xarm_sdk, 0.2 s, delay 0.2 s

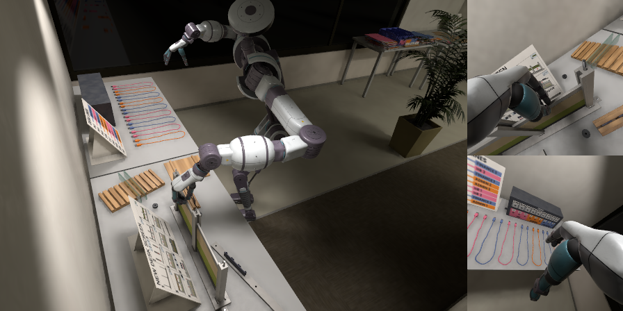R 562 -407 352, 0 0 -100, 100 0 0, 119, tips 21 -14 152, 30 130 154, 6 130 155. L 405 768 215, -6 -6 -100, -92 -37 8, 2, tips 21 -46 153, 30 -69 154, 6 -68 154. Base. Camera 309 1618 1150, -9 -77 -63, -100 5 8
right.set_servo_cartesian([562.2, -406.7, 351.9, 179.9, 0.1, 90.0])
right.set_gripper_position(850)
right.move_thumb(21.3, -13.5, 151.9)
right.move_index(29.9, 129.6, 153.6)
right.move_middle(5.7, 130.3, 154.5)
left.set_servo_cartesian([404.9, 767.9, 214.7, 175.2, -2.0, -67.8])
left.set_gripper_position(14)
left.move_thumb(21.3, -45.9, 152.6)
left.move_index(29.8, -68.6, 154.2)
left.move_middle(6.0, -67.8, 153.8)
base.move(0.0, 0.0, 0.0)

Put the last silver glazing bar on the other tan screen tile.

right.set_servo_cartesian([561.9, -406.6, 350.9, 180.0, 0.0, 90.0])
right.move_thumb(21.3, -13.4, 152.0)
right.move_index(30.0, 129.5, 153.6)
right.move_middle(5.7, 130.2, 154.5)
left.set_servo_cartesian([404.4, 768.2, 212.8, 175.3, -2.0, -67.8])
left.set_gripper_position(0)
left.move_thumb(21.3, -53.4, 150.6)
left.move_index(29.8, -64.1, 152.8)
left.move_middle(6.0, -64.3, 152.2)
base.move(0.0, 0.1, 0.0)
